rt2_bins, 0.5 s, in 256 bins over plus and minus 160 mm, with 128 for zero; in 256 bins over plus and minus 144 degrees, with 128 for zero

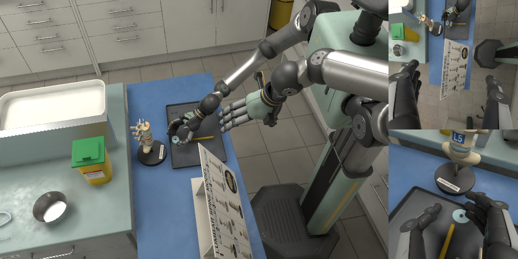R 618 -184 59, 73 25 -63, 43 -89 14, 45, tips 0 -32 145, 23 31 146, 0 31 146, -23 31 146. L 394 146 541, 25 -26 -93, -97 -4 -25, 126, tips 0 76 145, 23 -74 147, 0 -74 147, -23 -74 147. Base. Camera 572 718 1274, -3 -61 -79, -99 10 -4

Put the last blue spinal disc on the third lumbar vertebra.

0 128 115 128 122 119 134 157 128 128 128 128 128 128 128 128 128 128 128 128 128 128 128 128 128 128 0 128 128 128 128 128 128 128 128 128 128 128 128 128 128 128
